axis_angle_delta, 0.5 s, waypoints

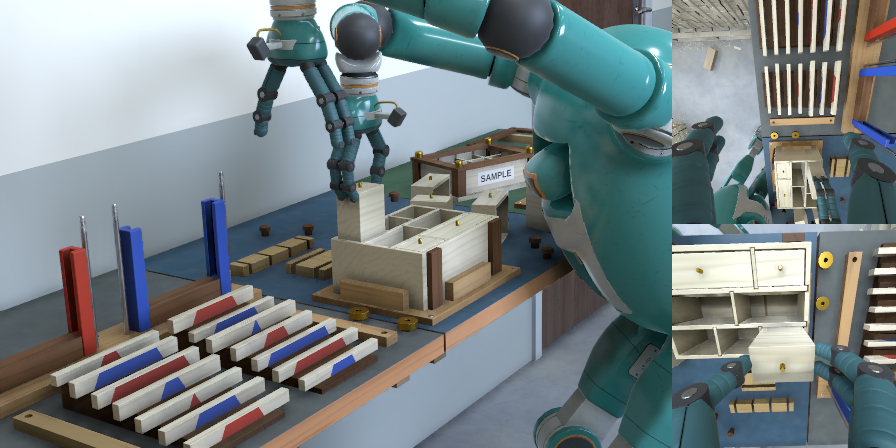R 462 -1 185, 2 0 -100, 70 72 1, 64, tips 0 -42 145, 12 39 147, -12 38 147. L 583 247 328, -1 0 -100, 63 -77 -1, 126, tips 0 75 145, 12 -74 147, -12 -74 147. Base. Camera 753 1672 598, -14 -95 -27, -99 16 -5

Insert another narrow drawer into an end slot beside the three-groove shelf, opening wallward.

right position: 0.0 0.0 -3.5; gripper: 4.9; thumb: 0.0 1.8 -0.3; index: 0.0 -1.4 -0.2; middle: 0.0 -1.5 -0.2
left position: 0.0 0.0 0.0
base: 0.0 0.0 0.0
